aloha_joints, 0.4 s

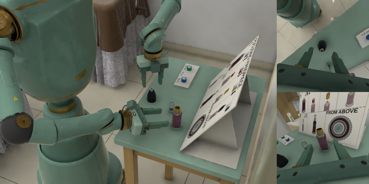R joints 61 34 -99 98 118 26 111, 502 7 72, 61 76 -22, 78 -62 0, 58. L joints 81 40 -94 118 106 -100 69, 379 143 88, -1 -1 -100, 66 75 -1, 54. Torso joints 380. Base. Camera 939 -768 922, -44 64 -64, 83 55 -2
[1.411, 0.701, -1.640, 2.065, 1.843, -1.751, 1.204, 0.49, 1.064, 0.597, -1.736, 1.707, 2.051, 0.461, 1.946, 0.53, 0.380, 0.000, 0.000, 0.000]

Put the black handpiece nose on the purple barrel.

[1.348, 0.678, -1.635, 2.031, 1.775, -1.747, 1.198, 0.49, 1.045, 0.520, -1.714, 1.616, 2.028, 0.445, 1.968, 0.53, 0.379, 0.000, 0.000, 0.000]
